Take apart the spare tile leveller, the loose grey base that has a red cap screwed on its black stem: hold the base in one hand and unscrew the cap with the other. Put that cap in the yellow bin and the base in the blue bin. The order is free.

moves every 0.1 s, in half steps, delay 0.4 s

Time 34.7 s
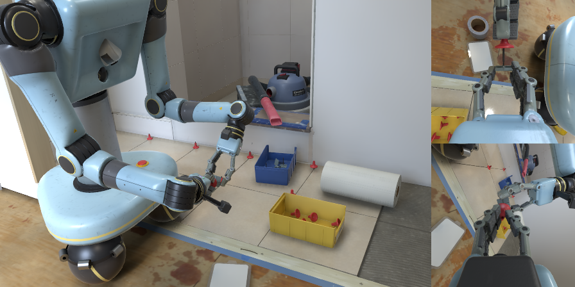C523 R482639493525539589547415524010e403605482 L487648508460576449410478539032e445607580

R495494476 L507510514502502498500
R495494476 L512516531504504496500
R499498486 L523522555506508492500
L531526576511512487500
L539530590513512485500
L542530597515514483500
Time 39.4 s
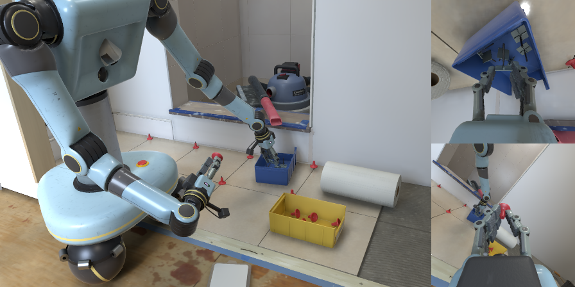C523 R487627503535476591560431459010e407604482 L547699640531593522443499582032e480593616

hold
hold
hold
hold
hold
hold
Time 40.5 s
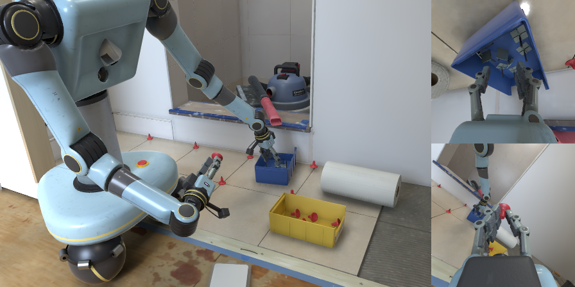C523 R487627503535476591560431459010e407604482 L547699640531593522443499582052e480593616

L476434426467508514500
L473434412465508514500
L469438414465508516500
L465444412465508516500
L465444412465508516500
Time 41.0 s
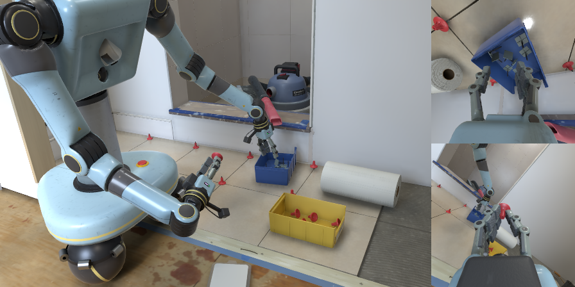C523 R487627503535476591560431459010e407604482 L543686632524597507445508583052e471589630

L465446410465508516500
L467448410465508516500
L468448408465508516500
L466448408467506516500
L466450406467506516500
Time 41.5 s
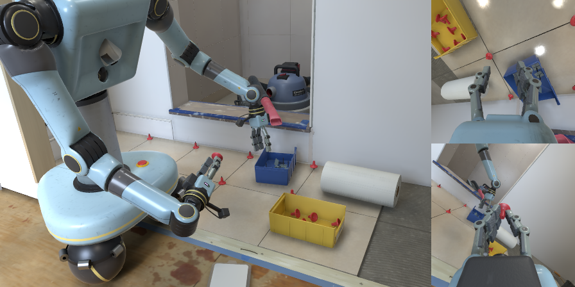C523 R487627503535476591560431459010e407604482 L532668608511596476449526582052e466578645

L466452406467508516500
L466452406465508514500
L464450404465506516500
L462452402465506516500
L462452402465508516500
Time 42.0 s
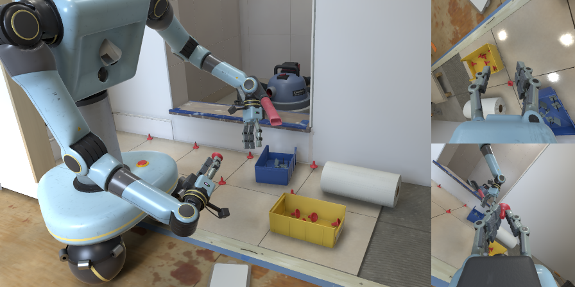C523 R487627503535476591560431459010e407604482 L521653582496585448449543575052e466573649

L462452402465508514500
L462454402467508516500
L462456402467508516500
L462460400467508516500
L462462402467506514500
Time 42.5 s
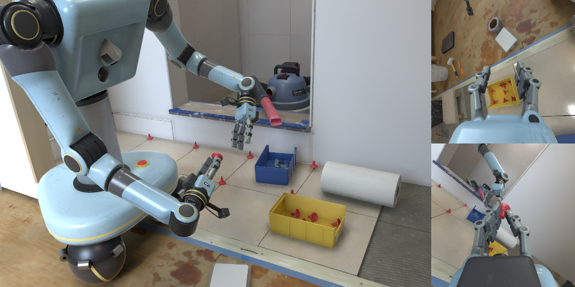C523 R487627503535476591560431459010e407604482 L509638555481564425447558563052e463579644

L464468404467506514500
L469478418473506512500
L480490439481504509500
L490500463488504505500
hold
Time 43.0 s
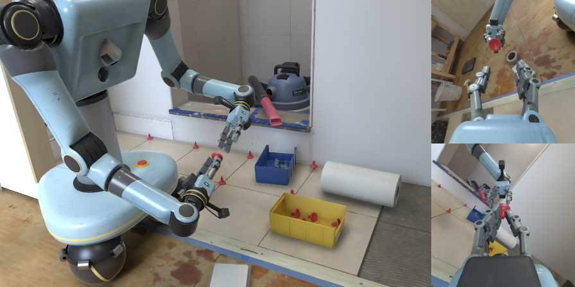C523 R487627503535476591560431459010e407604482 L497626529469536412443567547052e456594628

L500506496
hold
hold
hold
hold
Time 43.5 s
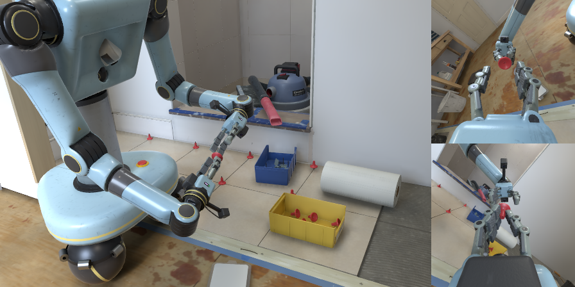C523 R487627503535476591560431459010e407604482 L493623518465523409440569540052e451601614

hold
L500508500
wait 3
L497512490502500500506
L493516478504500498500
L488518467
L486520463502500500500
L488518469502500500500
L493514480
L497508490
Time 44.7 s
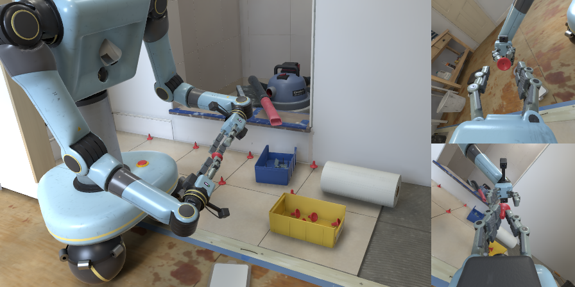C523 R487627503535476591560431459010e407604482 L492624515465524409441569541057e449602611

hold
hold
L500506500500500500468
hold
hold
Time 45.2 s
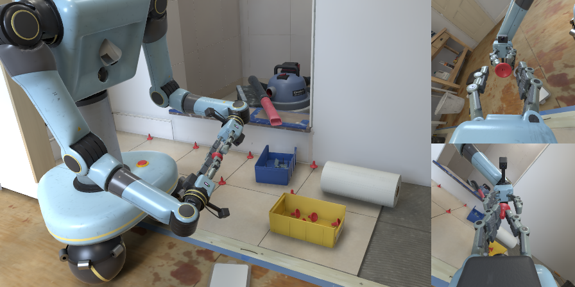C523 R487627503535476591560431459010e407604482 L490627509466525410441569542058e446604604

L500506500500502502500
hold
hold
L500506500
hold
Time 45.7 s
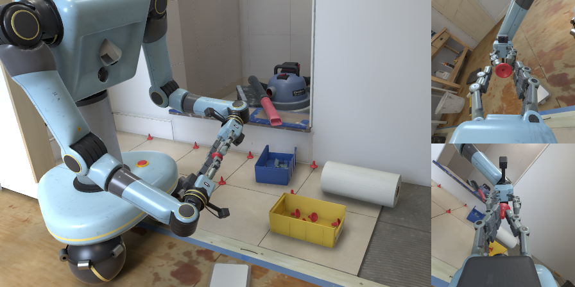C523 R487627503535476591560431459010e407604482 L490627508466526409441569542040e446604604

L500506500500500500490
hold
hold
hold
hold
R502504500500500500512
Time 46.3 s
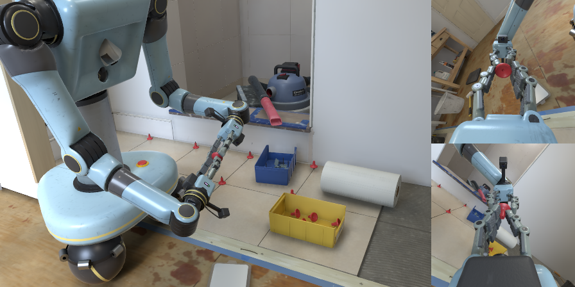C523 R487627503535476591560431459010e407604482 L489627509466526410441569542033e446604603

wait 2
R504506500
R500508492 L506506508502500500500
R495512478 L515508521506496498500
R487516457 L532518536514490497500
R480520437 L555536549520486493500
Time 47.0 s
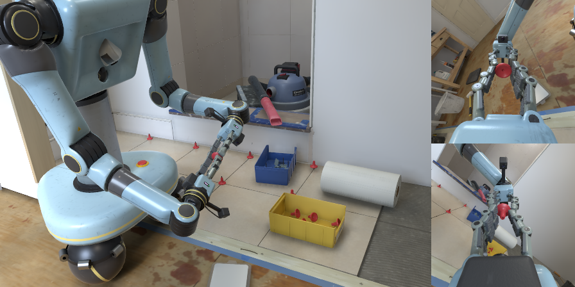C523 R487627503535476591560431459022e407604482 L489627508466526409441569542033e446604604

R478522435500500500540 L573554554525482491500
R483518447500502500540 L581570553529478492500
R490512467500500502540 L585578547531476490500
R497508486500500500540 L586582543531476490500
R502506498500500500540 L586586539533476490500
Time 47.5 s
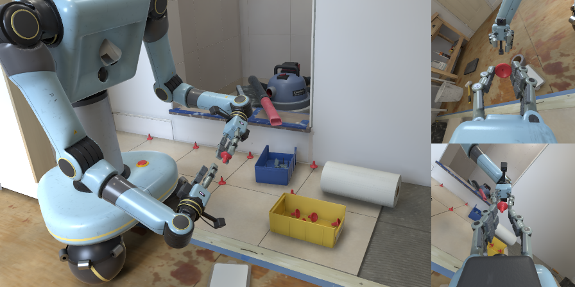C523 R483629493534476591560431459022e406605476 L498631517474537411440566545033e449602611

R502506500500500500540 L586590537533476490500
R502504500500500500532 L586592535533476488500
L584594533533474490500
L582596533533474490500
L580598531533476490500
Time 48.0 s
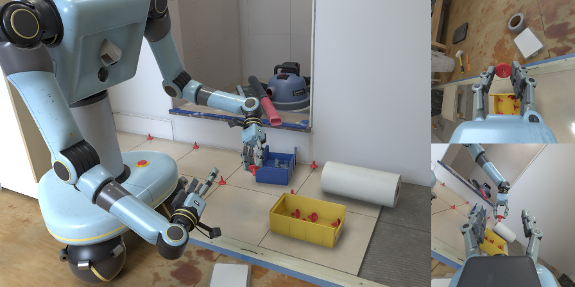C523 R481631487535477591560431459079e405604470 L520650529496561421435559548033e457600614

L580598529533476488500
L578602529533476490500
L575606527533476490500
L571610522533476490500
L555608521531478492500
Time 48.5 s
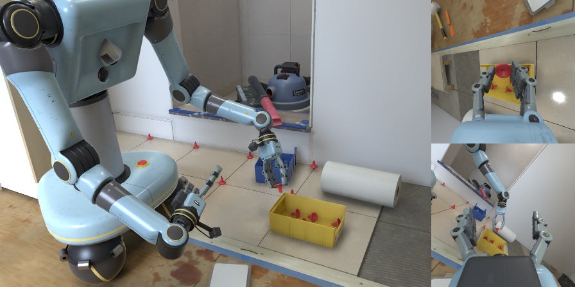C523 R481631487535477591560431459104e405604470 L541672538517580442429551549033e465602604

L529604524526482498500
L501594522520488503500
L489574517514494507500
L485560513
L489554511506498508500
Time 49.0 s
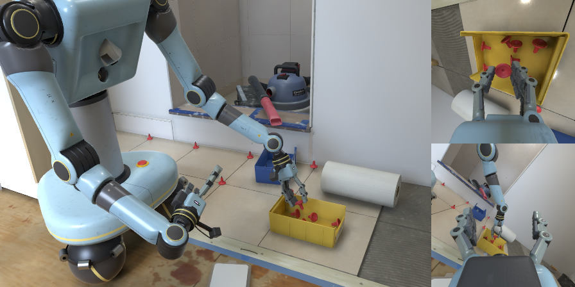C523 R481631487535477591560431459104e405604470 L558695544535588469424546546033e480601585

hold
hold
hold
hold
hold
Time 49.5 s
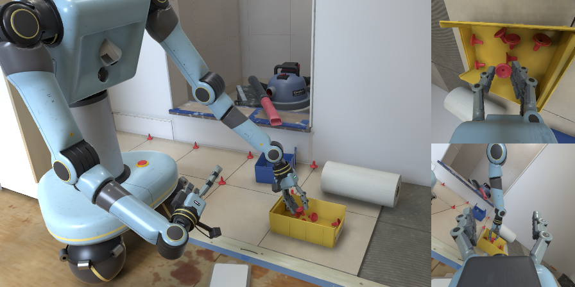C523 R481631487535476591560431459104e405604470 L559701545538590478423543546033e488596575

L491544511
L491544511502500506519
hold
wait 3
L493538512500504502500
L495526510496506496500
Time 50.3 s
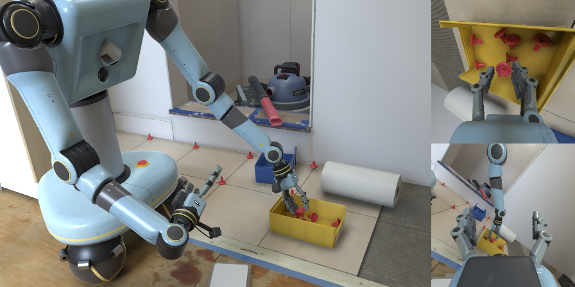C523 R481631487535476591560431459104e405604470 L558701545538590478423544546042e489596575

L500496504493510486500
L502468502491512475540
L498440506490514469540
L496418504488516467540
L490410505490516469540
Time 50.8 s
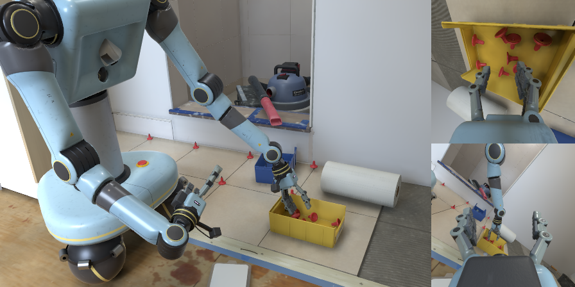C523 R481631487535476591560431459104e405604470 L558701545540588476425547547052e486598577

L490414505492516473532
L494434506495512480500
L498458502497508486500
L502484500
hold
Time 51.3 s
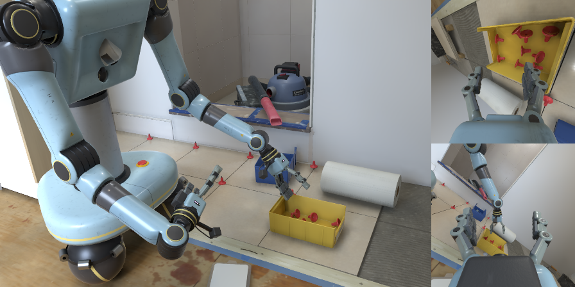C523 R481631487535476591560431459104e405604470 L556682546557574465445566550085e463604595

L504508500498502500500
hold
hold
hold
hold
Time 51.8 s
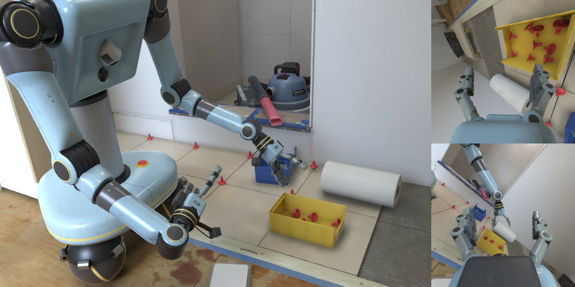C523 R481631487535476591560431459104e405604470 L554670547563567460455573552103e457604603

hold
hold
hold
hold
hold
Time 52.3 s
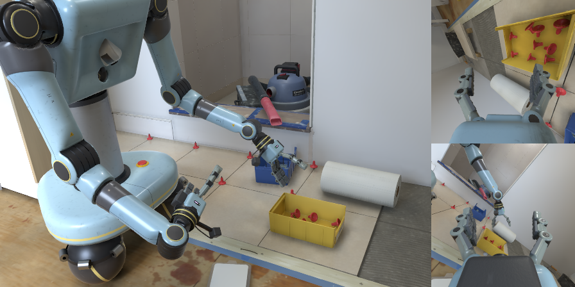C523 R481631487535476591560431459104e405604470 L555670547563567460455573551103e457604603

hold
hold
hold
hold
hold
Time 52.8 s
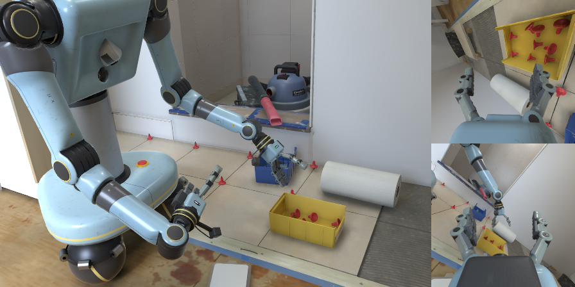C523 R481631487535476591560431459104e405604470 L555670547563567460455573551103e457604603

done
